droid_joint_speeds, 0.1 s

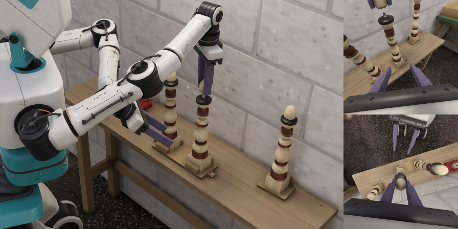R joints 111 2 -91 32 -78 107 -145, 593 -96 343, 0 0 -100, 5 100 0, 35. L joints 96 -3 -100 108 -132 91 107, 457 -104 193, 72 -10 -69, -13 -99 0, 68. Torso joints 296. Base. Camera -67 -1340 1256, 33 74 -59, 92 -39 2

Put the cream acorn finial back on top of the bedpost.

[-0.05, 0.08, 0.04, 0.16, -0.04, -0.04, -1.01, 0.82, 0.00, 0.00, 0.00, 0.00, 0.00, 0.00, 0.00, 0.47, 0.000, 0.000, 0.000, 0.00]
